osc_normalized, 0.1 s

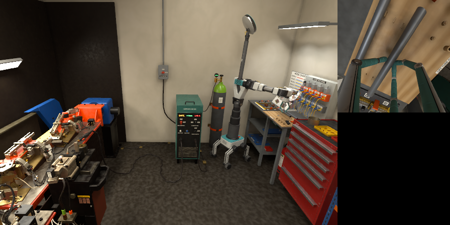R 374 -461 904, 0 0 -100, -89 46 0, 13, tips 0 -29 199, 3 3 199, -4 4 198. Base. Camera -2081 -1892 1830, 43 83 -36, 89 -46 0

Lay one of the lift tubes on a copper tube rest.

[0.037, 0.107, 0.071, 0.000, 0.000, 0.000, 0.72, 0.000, 0.000, 0.000, 0.000, 0.000, 0.000, 0.000, 0.000, 0.000, 0.000, 0.000, 0.000]
